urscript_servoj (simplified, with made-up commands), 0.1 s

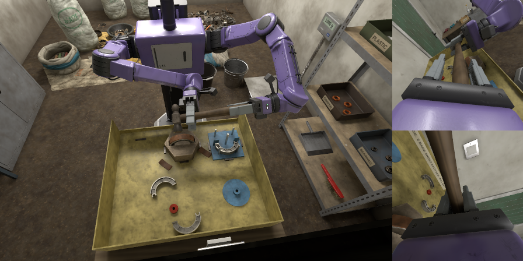R joints 113 6 73 98 -122 -111 -120, 606 47 225, 99 -11 0, -1 -14 99, 26. L joints 136 36 21 70 71 -102 65, 579 193 251, -4 -98 -17, -74 14 -66, 58. Torso joints 648. Base. Camera 991 15 756, -56 7 -83, 12 99 0
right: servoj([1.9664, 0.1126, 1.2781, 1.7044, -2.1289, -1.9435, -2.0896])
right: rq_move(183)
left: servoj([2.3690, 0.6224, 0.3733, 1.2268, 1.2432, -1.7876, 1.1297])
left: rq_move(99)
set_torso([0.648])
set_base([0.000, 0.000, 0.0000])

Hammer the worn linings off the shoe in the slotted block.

right: servoj([1.9686, 0.1138, 1.2803, 1.7065, -2.1251, -1.9450, -2.0956])
right: rq_move(209)
left: servoj([2.3719, 0.6254, 0.3712, 1.2315, 1.2416, -1.7872, 1.1281])
left: rq_move(207)
set_base([0.000, 0.000, 0.0001])
